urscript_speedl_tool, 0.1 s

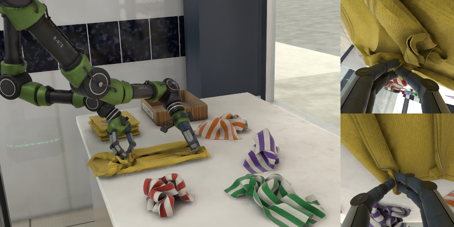R 60 611 1489, 40 91 -4, -6 7 100, 0, tips 0 -11 146, 12 4 147, -12 6 147. L -191 600 1424, 20 72 -66, 83 24 51, 0, tips 0 5 146, 12 -6 146, -12 -5 147. Base. Camera 644, -2 30 95, 100 5 0

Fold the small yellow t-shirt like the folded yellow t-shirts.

speedl(in_tool([0.000, 0.000, 0.000, 0.00, 0.00, 0.00]), a=5) # right
rq_move(255) # right
set_thumb([0.000, 0.000, 0.000]) # right
set_index([0.000, 0.000, 0.000]) # right
set_middle([0.000, 0.000, 0.000]) # right
speedl(in_tool([0.007, 0.004, -0.007, 0.00, 0.00, 0.00]), a=5) # left
rq_move(254) # left
set_thumb([0.000, 0.000, 0.000]) # left
set_index([0.000, 0.000, 0.000]) # left
set_middle([0.000, 0.000, 0.000]) # left
set_base([0.000, 0.000, 0.00])
